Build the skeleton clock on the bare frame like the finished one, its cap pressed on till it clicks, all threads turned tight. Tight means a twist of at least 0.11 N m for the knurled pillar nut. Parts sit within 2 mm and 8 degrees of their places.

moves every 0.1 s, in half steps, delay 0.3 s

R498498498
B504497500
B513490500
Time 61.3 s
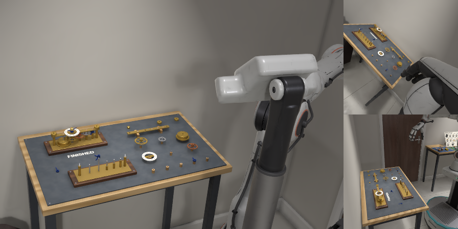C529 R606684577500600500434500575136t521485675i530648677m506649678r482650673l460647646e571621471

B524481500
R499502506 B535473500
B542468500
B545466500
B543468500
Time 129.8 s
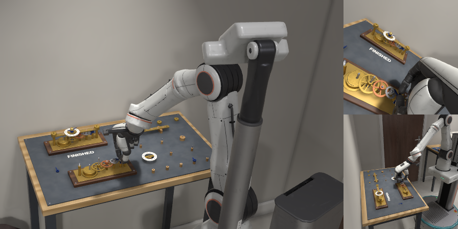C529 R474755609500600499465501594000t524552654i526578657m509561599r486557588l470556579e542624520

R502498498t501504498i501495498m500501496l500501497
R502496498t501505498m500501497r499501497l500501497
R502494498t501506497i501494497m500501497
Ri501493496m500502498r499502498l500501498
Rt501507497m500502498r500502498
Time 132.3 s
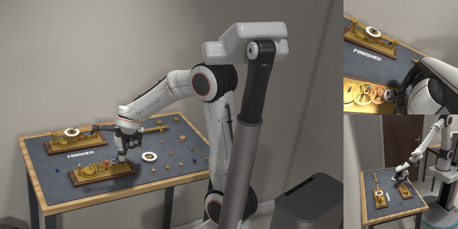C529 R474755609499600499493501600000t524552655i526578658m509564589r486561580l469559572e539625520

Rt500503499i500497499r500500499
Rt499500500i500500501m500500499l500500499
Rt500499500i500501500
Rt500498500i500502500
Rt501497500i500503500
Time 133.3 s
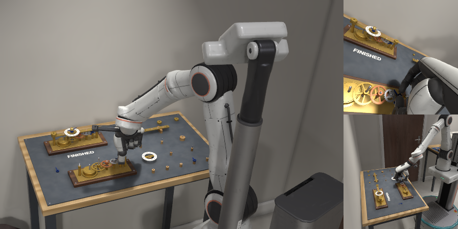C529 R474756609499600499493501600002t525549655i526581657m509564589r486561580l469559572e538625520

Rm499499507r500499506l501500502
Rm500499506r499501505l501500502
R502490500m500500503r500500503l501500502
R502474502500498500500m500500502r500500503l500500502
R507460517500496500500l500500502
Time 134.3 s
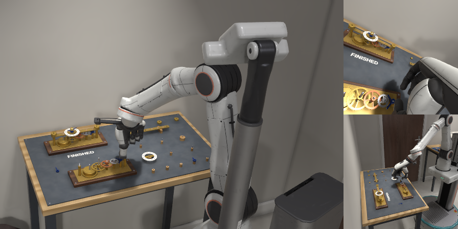C529 R476747615499600499488501599014t524542655i525591657m509561605r486557594l469556583e542624520

R536506599502486502500
R536510599502488502500
R538514597504488501500
R538518599504486501500
R535524595502486500500
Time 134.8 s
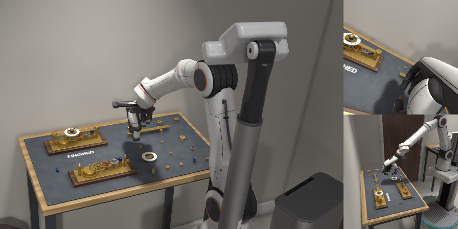C529 R485747642500600497475502597013t524542655i525591657m509561605r486557594l470556584e541630536

R535530593502488500500
R532536588504488501500
R528540576504488501500
R523540559504490501500
R512536534
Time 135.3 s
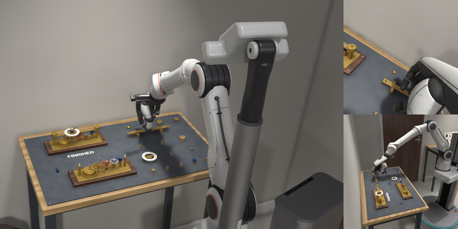C529 R494754669500600498463502593013t524542655i525591657m509561605r486557594l470556584e541643556

R504526513502498502500
R500512500
hold
hold
hold
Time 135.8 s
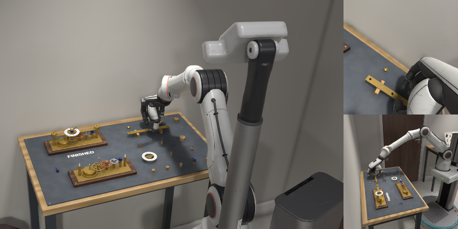C529 R498763680500600498457501590013t524542655i525591657m509561605r486557594l470556584e542651564

hold
R497498496
hold
hold
hold
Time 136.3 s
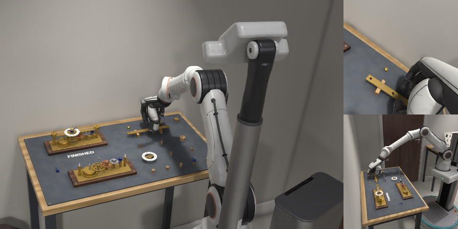C529 R498763680499600499457501590013t524542655i525591657m509561605r486557594l470556584e542651564

R502508498
R502520500
R502524498
R502518498
hold
hold
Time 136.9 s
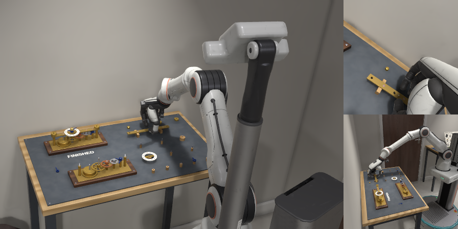C529 R498766680500600499457501590013t524542655i525591657m509561605r486557594l470556584e542652565

hold
R500498498
Rt500503500i500497500
Rt500505500i500495500
Ri500495500
Rt500503500i500495500
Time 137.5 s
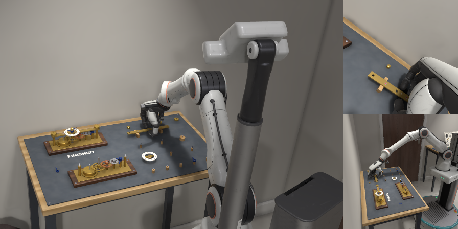C529 R498768680500600499457501590013t524542655i525591657m509561605r486557594l470556584e541653566

Rt500502500i501495500
Rt500502500i501495500
Rt500503500i501494500
Rt500500499i500499500
Rt500502498i500498498m500500499r500500499
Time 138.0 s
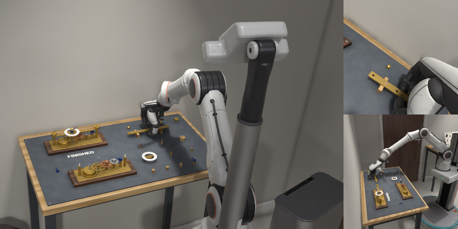C529 R498768680500600499457501590004t524547655i526583657m509561605r486557594l470556584e541653566

Rt501505497i501495496m500500496r500500496l501500497
Rt501507497i501493496m500500495
Rm500500495r500500496l501501496
Rt501507498m500500495r500500496l501501496
Ri501494498m500500496r500500496
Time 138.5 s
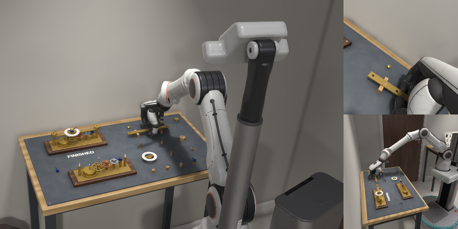C529 R498768680500600499457501590002t525548654i526581656m509562602r486557591l470556582e541653566

Rm500500496r500501496l500501497
Ri501493497m500500496r499501496l500501497
Rm500500496r499501496l500501497
R502494498m500500496r499501496l500501497
R502484498
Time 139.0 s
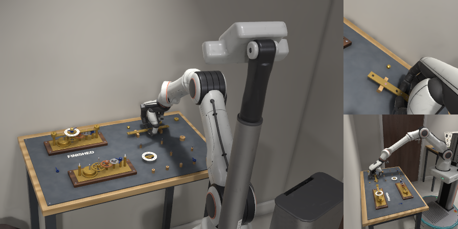C529 R498768680500600499457501590001t525549654i526581657m509562595r486558586l470558577e541653566

R499472492m500501497r500502498l500501498
R493462483
R483456464m500502498r500502498
R472458444
R462462426500500500500
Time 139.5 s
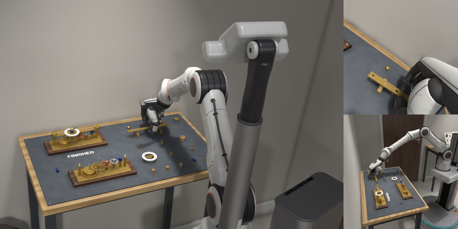C529 R498764679499600499457500590002t525549654i526581657m509562590r486559581l469559573e542651564

R458468414
R455470410500500500500
R453472407
R452474405500500500500
R455478407
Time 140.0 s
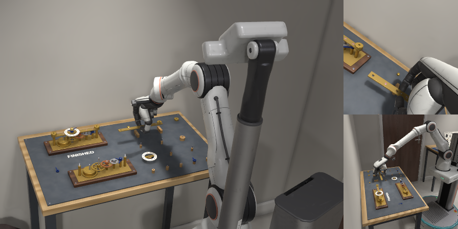C529 R489754662499600500457499590002t525549654i526581657m509564588r486560580l469560572e541639551

R455480407
R453482407498502500500
R453486407
R452488405
R453492407
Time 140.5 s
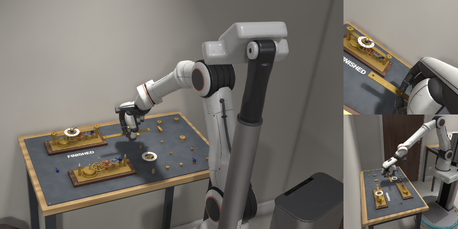C529 R476748636499600502458498591002t525549654i526581657m509564588r486560580l469560572e540629534

R455496409
R458502416500500500500
R465508429
R474516446
R483522464
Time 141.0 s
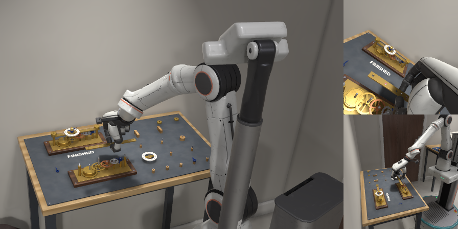C529 R462746610499600503459497591002t525549654i526581657m509564588r486560580l469560572e541624518

R493518481
R499508494
hold
hold
hold
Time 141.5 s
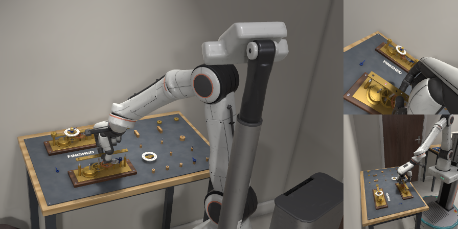C529 R458750601499600502459497591002t525549654i526581657m509564588r486560580l469560572e539624517

hold
hold
R504498499
hold
R504498499
hold
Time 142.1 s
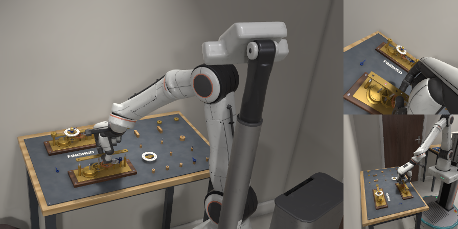C529 R458750601499600502458498591002t525549654i526581657m509564588r486560580l469560572e539624517

hold
R502498500
R502502500500500502500
R502506500502498502500
R502508500
R502506500
R502506500
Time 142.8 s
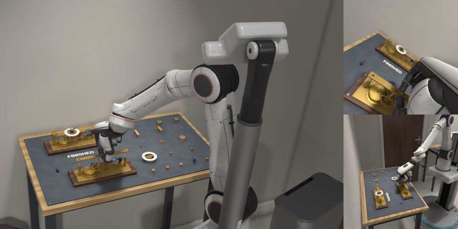C529 R458750601498600502459498591002t525549654i526581657m509564588r486560580l469560572e539624517

R502506500
R502506500
R502506500
R502506500
R502508500
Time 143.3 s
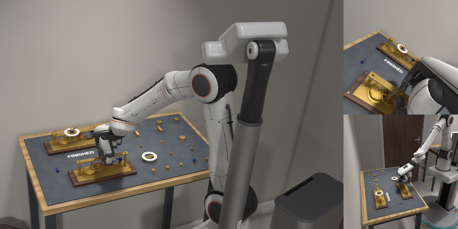C529 R458753601498600503458497591002t525549654i526581657m509564588r486560580l469560572e538625519

R502508498
R502506498
R502504500
R502504500
hold
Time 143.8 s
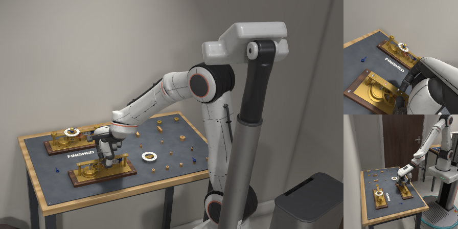C529 R458756601498600503458497591002t525549654i526581657m509564588r486560580l469560572e537625520

Rt500506497r500501499
hold
hold
R502498500t500503499i501496498
R502494500t501500500i500499500r500499500
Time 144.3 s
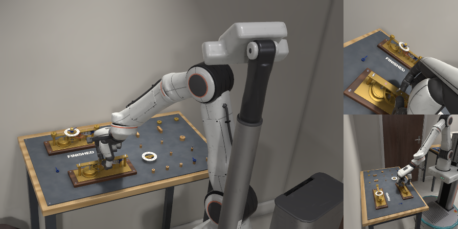C529 R458757601498600503458497591002t524549654i526581656m509564588r486561579l469560572e536625520

R502480500t500499500i500501500
R505464505t500499500i499502500
R517456527t500498500i500502500
R530458554t500496500i499505500m500499503r500500502l500499502
R540470576498500500500t500491501i499510500m500499508r500499502
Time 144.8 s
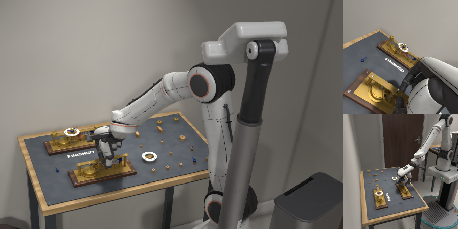C529 R458754602498600503458497591005t524547654i526582657m509564588r486560579l469560572e537625519

R547482591t500494500m500499508r500498508l501497507
R552494594m500500509r500498506l501498504
R552496596500500498500m500500508l501498507
R550500595m500499507r500500503l501499506
R552504596
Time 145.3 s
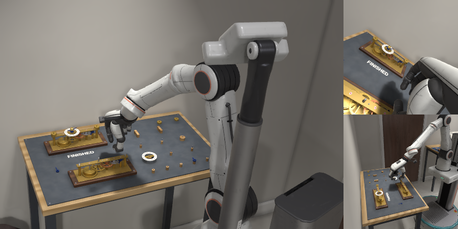C529 R467746620498600502458497591017t524540655i524592657m509563596r486558585l469557577e541625522

R554508594m500500502r500500503
R551508592502500500500r499500503l500500501
R552510594m500500501r499500503
R549514593r500500503
R549516593502500500500
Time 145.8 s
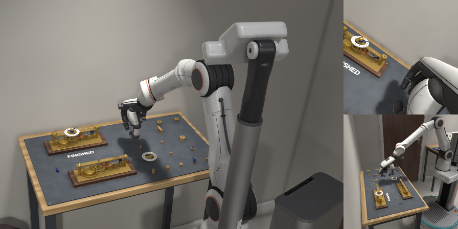C529 R480748646499600500458499591017t524540654i524593657m509562605r486558590l470556584e540630537

R549516591500500500500
R549518593
R549520593502500500500
R547522589
R547524589
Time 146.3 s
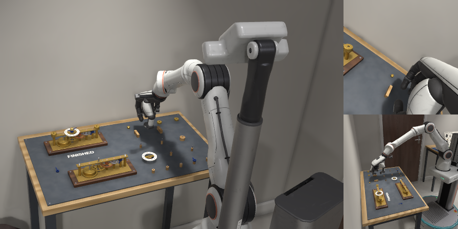C529 R494752673499600499457500590017t524540654i524593657m509562605r486558594l469556584e541641554

R544528584502500500500
R537530571
R525528550
R516522530
R506512513
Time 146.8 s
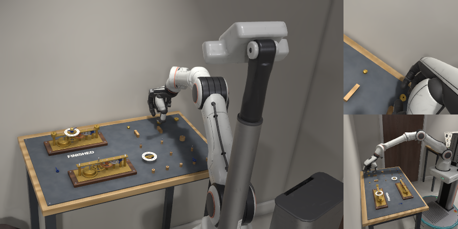C529 R506759697499600498457501590017t524540654i524593657m509562605r486558594l469556584e545660572

R500504502
hold
hold
hold
hold
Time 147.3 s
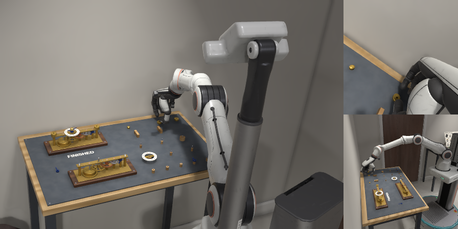C529 R509764703499600499457500590017t524540654i524593657m509562605r486558594l469556584e546670578

R499496496
R497496496
R497496496
hold
hold
R502506498
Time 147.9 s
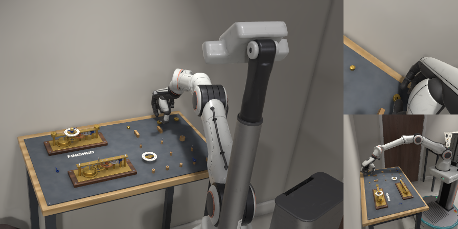C529 R509764703499600500457500590017t524540654i524593657m509562605r486558594l469556584e546670578

R502514498
R502518498
R500512498
R499506496
hold
hold
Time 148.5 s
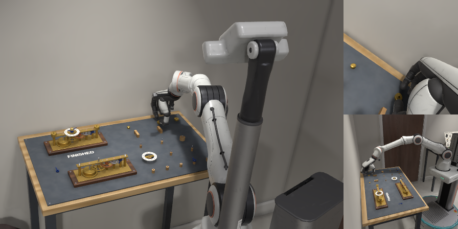C529 R509766703499600499457500590017t524540654i524593657m509562605r486558594l469556584e546671578

hold
R502498498t500503501i500497500
Rt500505501i500494500
R502498498
Rt500503500i501494500
Ri501494500
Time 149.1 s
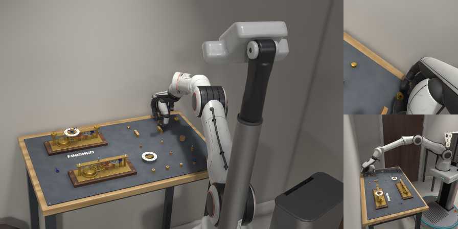C529 R509767703499600500457500590014t524541655i524592657m509562605r486558594l469556584e546671578

Rt500502499i501494499
Rt500503499i501494499
Rt500504500i501494500
Rt500500499i500499499
Rt500504498i500496497m500500498r500500498l501500498
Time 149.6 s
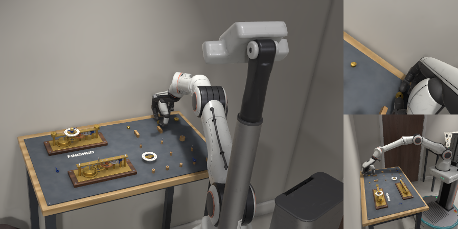C529 R509767703499600499457500590005t525546655i526583657m509561605r486558594l469556584e546671578

Rt501508496i501493495m500499495r500500496l501501496
Ri501492496r500500496
Rt501510496i502491496m500500495r500500496l501501496
Rm500500495r500500496l501501497
Rr499500496l501501497
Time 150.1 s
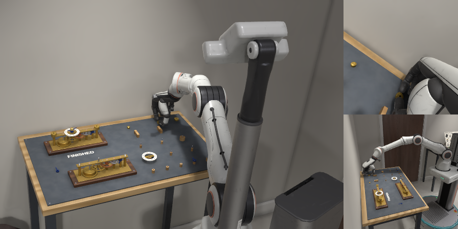C529 R509767703499600499457500590005t524546655i526582657m509561603r486558592l470556582e546671578

Ri501490495m500500496r499501496l500501497
Rm500500496r500501496l500500497
Rm500500496r500501496l500501497
R499488496m500501496r500501496l500501497
R499480492
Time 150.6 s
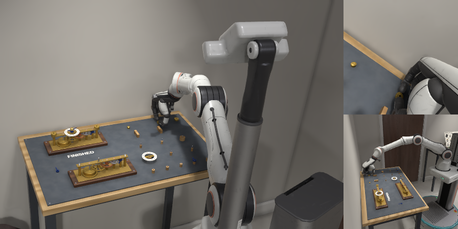C529 R509767703499600499457500590004t525546655i525582657m509561595r486558585l470558576e546671578

R488474478500494500500m500502498r499502498l500501498
R474474460500486500500
R461472440500480500500
R452474427500476500500
R446476416500472500500
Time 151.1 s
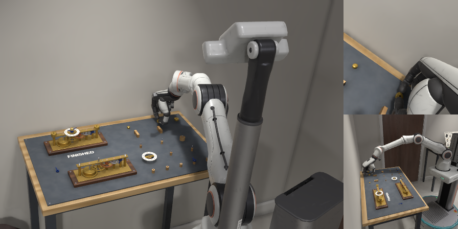C529 R507764700499600500454500589005t525546655i526582657m509563590r486560580l469559572e545665575

R443476411498470500500
R443478407498468500500
R441478407498468500500
R441480407496468501500
R441480407496468501500
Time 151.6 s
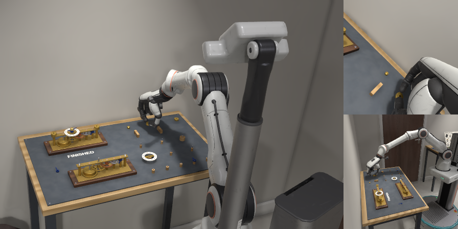C529 R494758679500600501434499575005t525546655i526582657m509563590r485560580l469560572e543650564

R443480407498468500500
R441480407498468500500
R441482409496468501500
R443484411496470501500
R441484407496470501500
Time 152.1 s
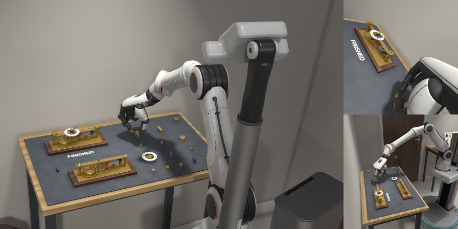C529 R479753657500600501416500555005t525546655i526582657m509563590r485560580l469560572e540642555

R441484409496468501500
R441486407498468500500
R443486407498468502500
R443486411496470503500
R441490409496470501500
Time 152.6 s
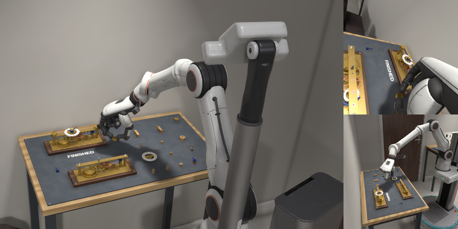C529 R463749632500600500404500528005t525546655i526582657m509563590r485560580l469560572e537636545

R441492411498470500500
R446494414498470500500
R454496423498474500500
R460500438498480500500
R471506452496486503500
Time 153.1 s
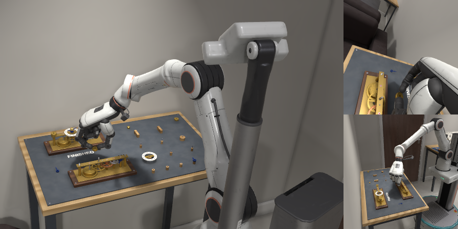C529 R445746605500600500400500497005t525546655i526582657m509563590r485560580l469560572e532633536

R483510471496492503500
R494508487498496500500
hold
hold
R502498500
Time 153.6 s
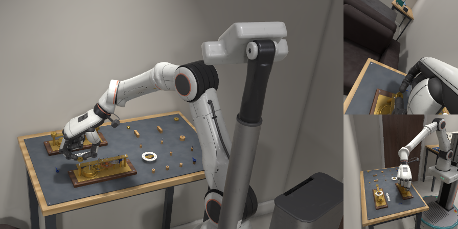C529 R437748591500600499402500482005t525546655i526582657m509563590r485560580l469560572e528633535

hold
hold
hold
R504498501
hold
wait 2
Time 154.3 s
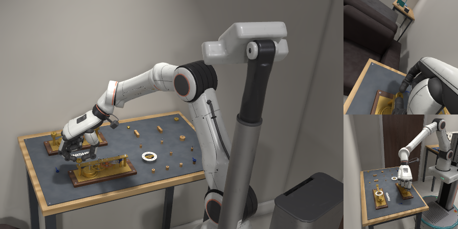C529 R437748591500600499402500482005t525546655i526582657m509563590r485560580l469560572e528634535

R502500498
R500504500504500501500
R500506500
R502506500
R502504500
R502504500
